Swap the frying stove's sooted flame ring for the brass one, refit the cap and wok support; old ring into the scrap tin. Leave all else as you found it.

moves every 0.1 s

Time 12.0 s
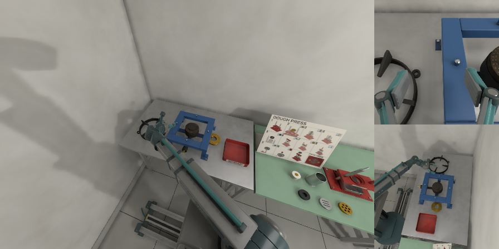C550 R471673401526555580596497471078e469641336

R569485494490491504500
R570489494490491504500
R570493494490491504500
R570497494490491503500
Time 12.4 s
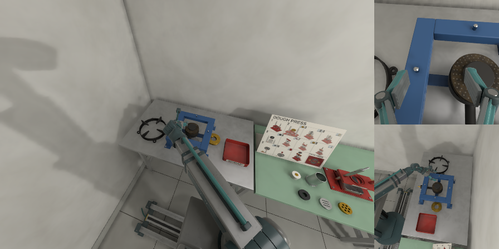C550 R493670399515564575598499481078e494633335

R564500495491492503500
R554503495492493502500
R538504497494495502500
R522503498
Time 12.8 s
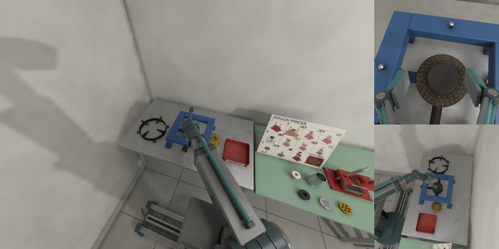C550 R509671398508571570599500489078e512630334

hold
hold
hold
hold
R500509504
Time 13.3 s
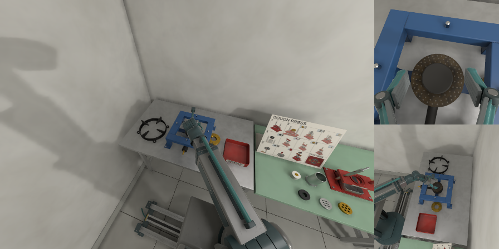C550 R511671397508571570599500489078e515630334

R501518507
R501525508
R501526507
R501521504
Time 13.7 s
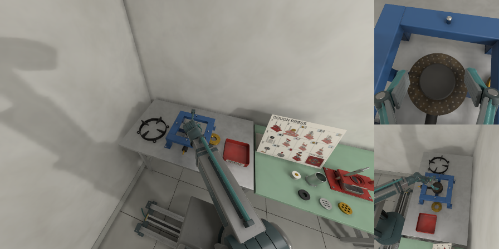C550 R511677399508571570599500489078e515635336

R500517502
R500510500
hold
hold
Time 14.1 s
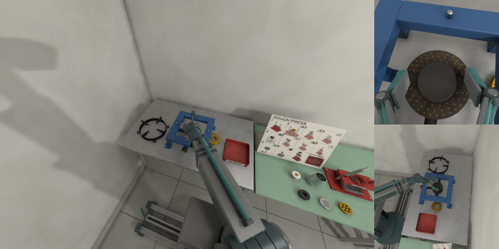C550 R511681400508571570599500489078e515638337

R500501500500500500460
R500500500500500500460
R500500500500500500460
R500500500500500500460
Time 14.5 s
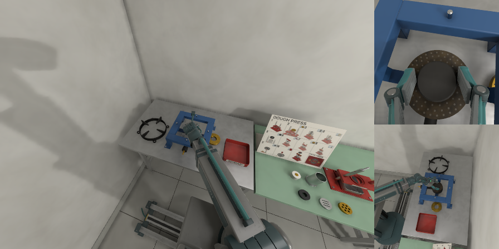C550 R511681400508571570599500489057e515638337

R500500500500500500460
R500500500500500500490
R500499500500500500490
R500492500500500500490
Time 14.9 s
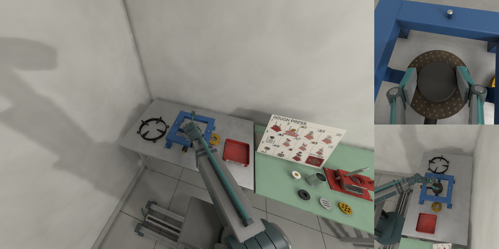C550 R511681400508571570599500489057e515638337

R500484500
R500474500
R500471500
R500476500
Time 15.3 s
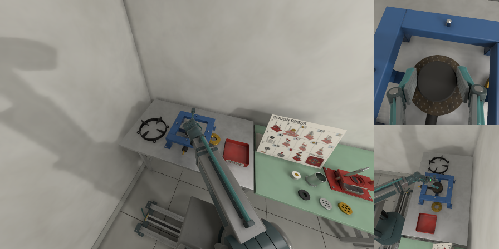C550 R511674400508572569599500489057e515633337

hold
R500493500
hold
hold
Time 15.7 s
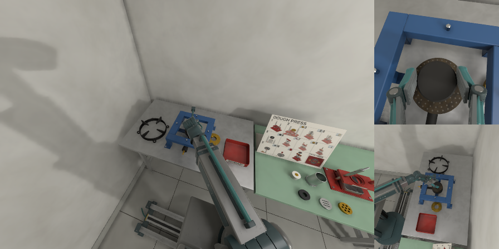C550 R511672400508571570599500489057e515631337

hold
R494497511500501500500
R488495523
R479492540500502500500
R473491552500502500500
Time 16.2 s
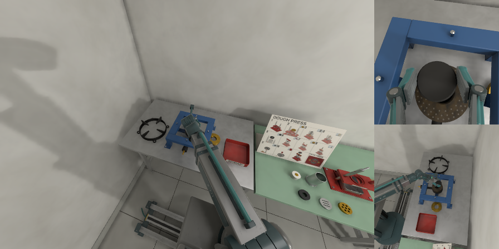C550 R508671405508572569599500488057e512630342

R469491560500502500500
R467493563500502500500
R467495564500503500500
R467496564
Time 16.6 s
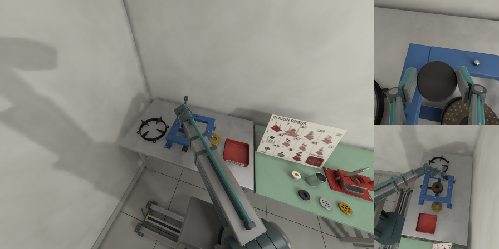C550 R499669424510572569599500485057e502628362

R467498564501503500500
R467500564
R466505563501503500500
R467511562
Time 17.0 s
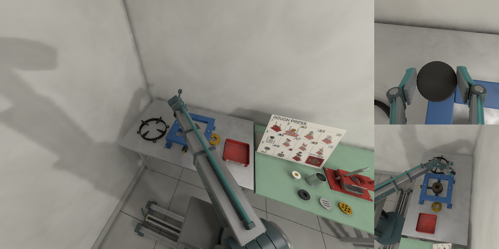C550 R488669444512571569598500482057e491628382

R469521559500503500500
R472532554500503500500
R477545543500503500500
R483556533500503500500
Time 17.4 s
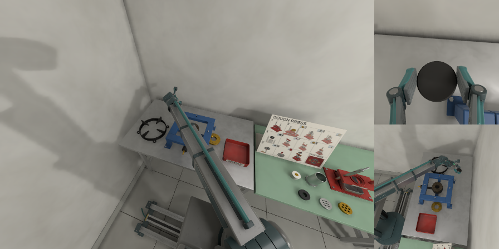C550 R479677462515571568598500479057e481636400

R488563523
R491564517500502500500
R493555512500502500500
R495543508
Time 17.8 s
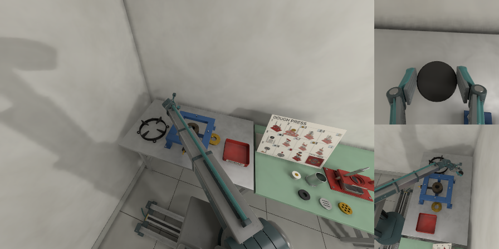C550 R476697469516571568597500477057e477653407

R497531504
R499522501
R500514500
hold
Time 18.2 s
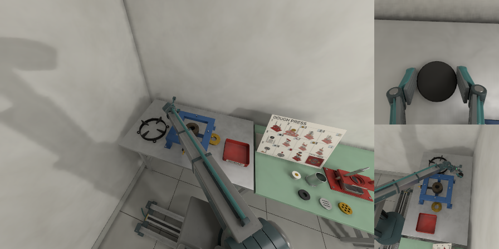C550 R475706470517571568597500476057e476661409

hold
hold
R500501499500500500521
hold
hold
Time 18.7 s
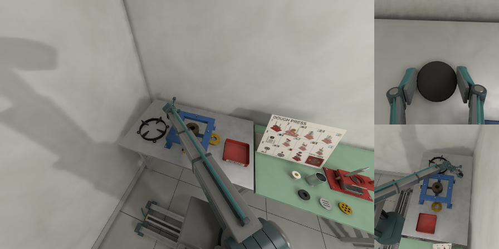C550 R475706470517571568597500476057e476661409

R500501500
hold
hold
R500493500
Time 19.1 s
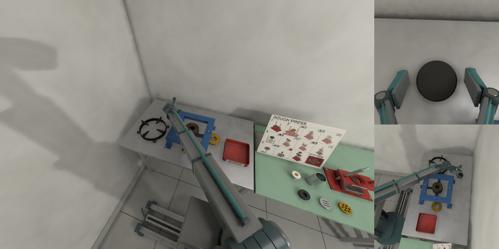C550 R475706470517571568597500476078e476661409

R501480499
R503463492498499500500
R507449482497498501500
R510442471495497501500
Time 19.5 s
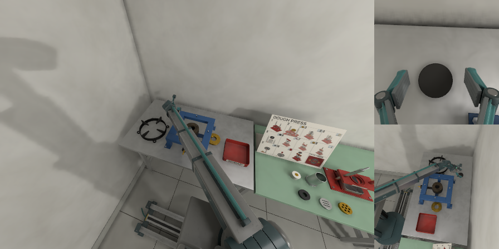C550 R476698468516572567597500477078e477653407

R513438465494496501500
R516440459493496501500
R518445453493496501500
R521454445493495501474
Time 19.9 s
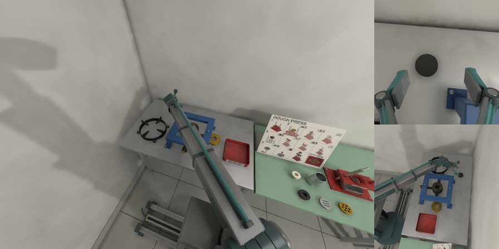C550 R480679456513577563598500481078e483634397

R523465439493495501500
R526477434492495501500
R527488431492496501500
R527496429493496501500
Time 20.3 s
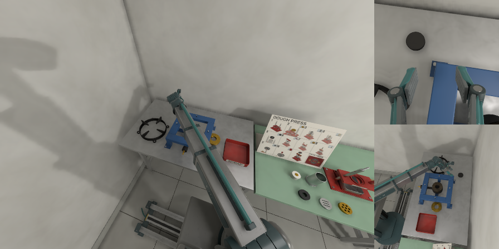C550 R487670439509581558599500486055e493624381

R527501428493496501500
R527505428493496501500
R527507428493495501500
R525509434493496501500
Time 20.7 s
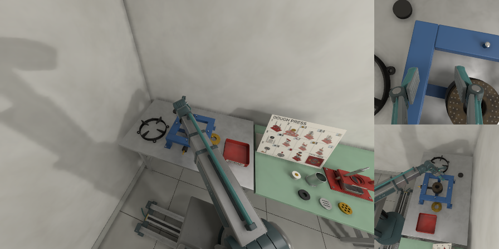C550 R496671414505586551600500491052e502623361

R522509444494497501500
R516507460496498500500
R509505477
hold
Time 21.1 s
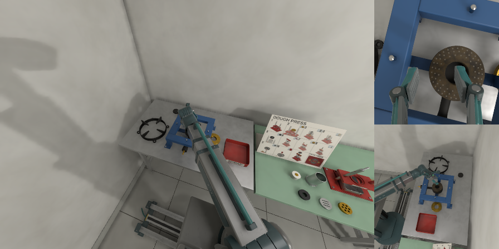C550 R502673400503588548600500493052e509624349

hold
hold
hold
R500503501495500501500
R500507502489500501500
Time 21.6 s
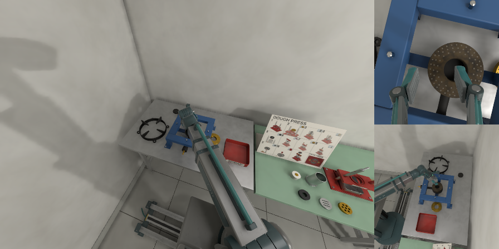C550 R502673398503588547600500494052e509624349

R500511503484500501500
R500513503480500501500
R500515503478500501500
R500516503478500501500
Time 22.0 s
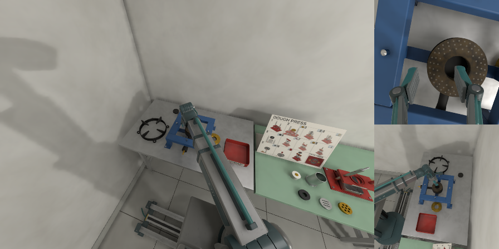C550 R502677399502596529600500494052e509623359

R500519503482500501500
R500521502488500501500
R500519501493500501500
R500516500
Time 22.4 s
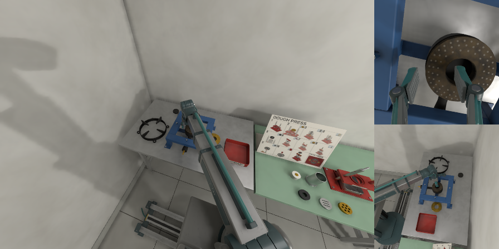C550 R502682400501599514600500494052e509627368

hold
hold
hold
R500501500500500500460
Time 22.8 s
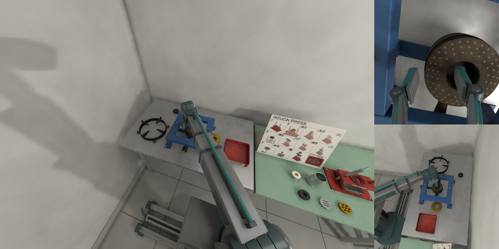C550 R502685400500599512600500494052e509629369

R500500500500500500460
R500500500500500500460
hold
R500500500500500500460
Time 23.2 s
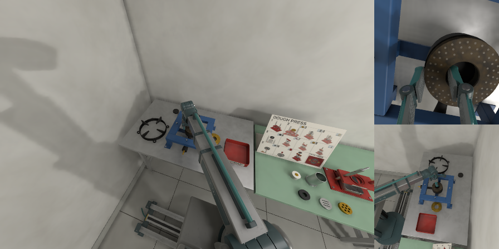C550 R502685400501599512600500494034e509629369

R500500500500500500467
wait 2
R500499500
R500492500
R500484500
